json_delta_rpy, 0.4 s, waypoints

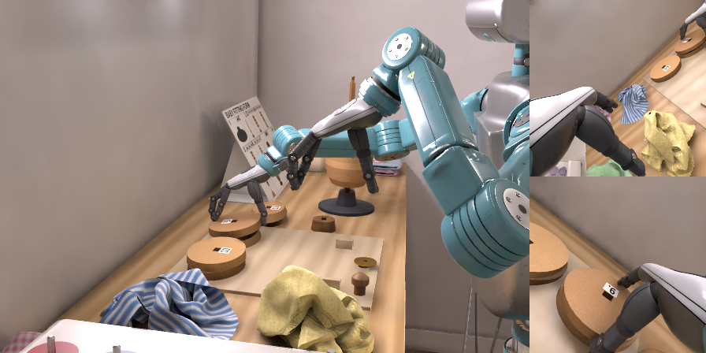R 683 -139 830, 4 18 -98, 100 7 5, 96, tips 16 -15 121, 21 103 125, 4 110 123. L 409 320 1052, 0 0 -100, -100 0 0, 96, tips 15 12 123, 21 -106 124, 4 -106 125. Base. Camera 313 1260 1289, 21 -95 -24, -98 -22 2

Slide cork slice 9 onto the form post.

{"right": {"position": {"x": -20.0, "y": -31.5, "z": 66.1}, "rotation": {"roll": 0.0, "pitch": 0.4, "yaw": 2.2}, "grip": 0.77, "thumb": {"thumb_x": -0.3, "thumb_y": 21.6, "thumb_z": 5.1}, "index": {"index_x": 0.0, "index_y": -16.6, "index_z": 3.7}, "middle": {"middle_x": 0.6, "middle_y": -14.0, "middle_z": 3.8}}, "left": {"position": {"x": 0.4, "y": -0.1, "z": -0.2}}}
